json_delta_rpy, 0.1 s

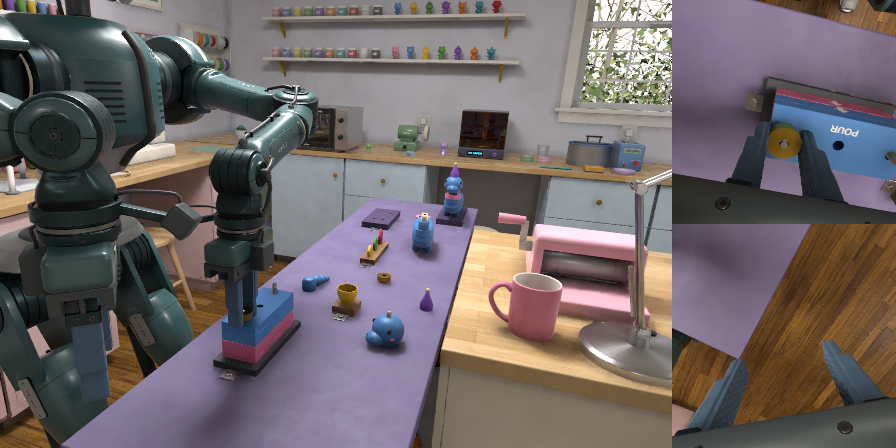R 404 -381 959, 1 0 -100, 68 -74 1, 70. L 401 -121 883, 0 0 -100, 1 100 0, 27. Base. Camera 732 -670 1212, -31 90 -29, 94 34 3

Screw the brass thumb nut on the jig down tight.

{"left": {"position": {"x": 0.0, "y": 0.4, "z": -0.3}, "rotation": {"roll": 0.1, "pitch": -0.1, "yaw": -11.9}, "grip": 0.17}}
